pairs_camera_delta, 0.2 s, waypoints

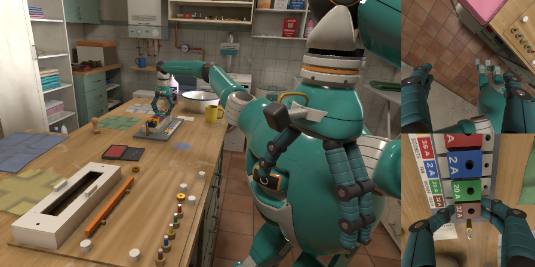R -202 -117 1426, -5 93 37, -98 -12 16, 44, tips 0 -31 145, 12 30 146, -12 30 146. L 131 81 340, -5 93 36, -46 -35 82, 126, tips 0 75 145, 12 -74 147, -12 -74 147. Base. Camera 485, 5 -93 -36

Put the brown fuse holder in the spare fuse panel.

R: position x=+1 y=-16 z=-6 rotation rx=+0.0 ry=+0.0 rz=+0.1 grip=+8 thumb thumb_x=+0 thumb_y=-5 thumb_z=+0 index index_x=+0 index_y=+5 index_z=+0 middle middle_x=+0 middle_y=+5 middle_z=+0 | base forward=+0 left=+0 turn_left=+0.0
